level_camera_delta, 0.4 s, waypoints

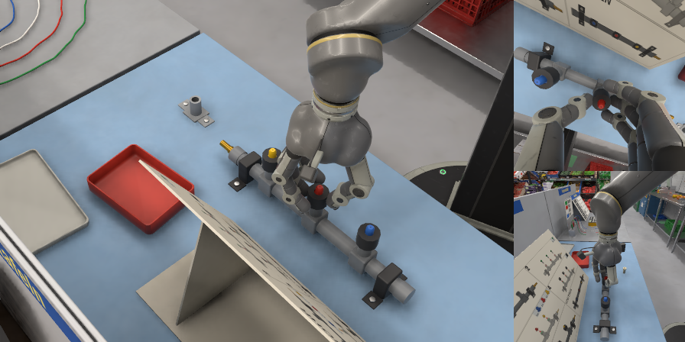R 116 767 622, 0 100 0, -90 0 43, 27, tips 0 -22 175, 30 15 175, 0 27 179, -30 15 175. Camera 865, 2 76 65, 100 -3 0

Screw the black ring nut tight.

R498500499500599500485t500512496i500500500m500487496r500500500
